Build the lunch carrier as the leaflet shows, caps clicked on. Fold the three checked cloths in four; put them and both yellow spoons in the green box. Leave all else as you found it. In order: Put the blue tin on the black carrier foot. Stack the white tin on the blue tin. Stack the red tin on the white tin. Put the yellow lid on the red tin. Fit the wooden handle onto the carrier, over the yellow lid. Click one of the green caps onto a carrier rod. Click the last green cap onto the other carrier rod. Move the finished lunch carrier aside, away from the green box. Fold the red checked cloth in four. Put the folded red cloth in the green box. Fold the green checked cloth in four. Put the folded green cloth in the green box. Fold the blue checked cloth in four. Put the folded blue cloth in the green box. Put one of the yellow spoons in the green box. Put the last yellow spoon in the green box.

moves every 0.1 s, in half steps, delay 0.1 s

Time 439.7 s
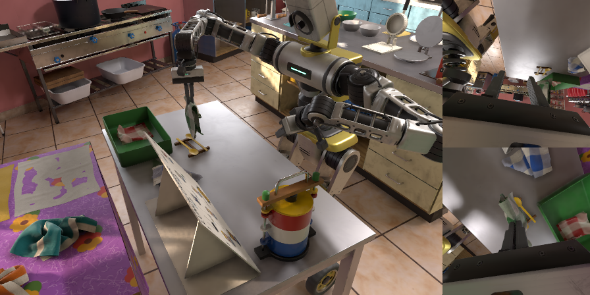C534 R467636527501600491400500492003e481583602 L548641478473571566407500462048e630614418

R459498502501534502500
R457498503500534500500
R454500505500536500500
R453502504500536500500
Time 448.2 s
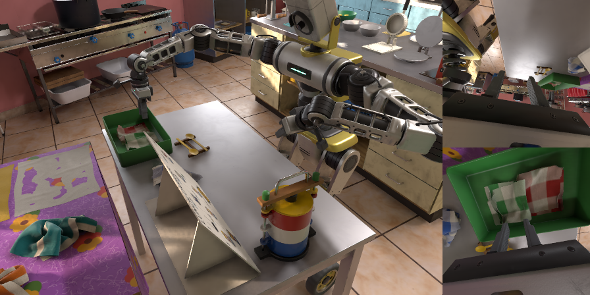C534 R416659547495600495452502588031e476595594 L548641478473571566407500463048e630614418

R510492494
R502498496
hold
hold
R505500490498496501500
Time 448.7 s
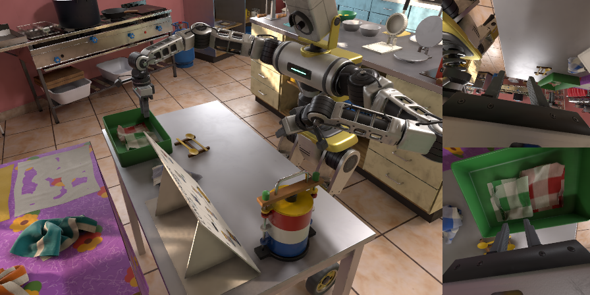C534 R418657546495600497451500587031e476593594 L548641478473571566407500463048e630614418

R510498478497490502500
R515496460496482505500
R520498445494476506500
R524498436493470507500
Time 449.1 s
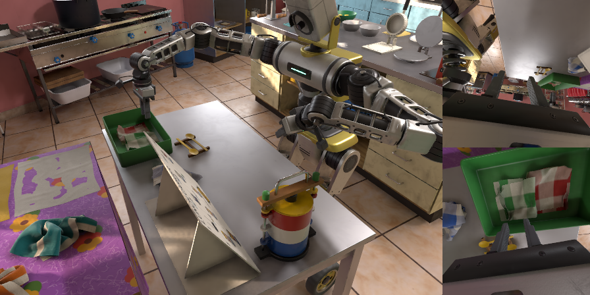C534 R420657541494600495445501584031e476593593 L548641478473571566407500463048e630614418

R526498432493468507500
R528496431493468507500
R528496431493468507500
R526500432493468507500
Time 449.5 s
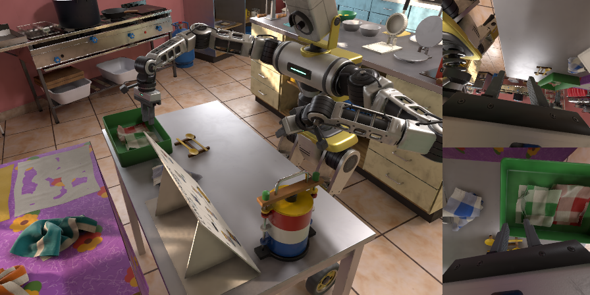C534 R426656527491599488427501568031e475593589 L548641478473571566407500462048e630614418

R524504433493468507500e499500472
R521512435492468505500e500502469
R520518438490468504500e498512471
R519520439489468502500
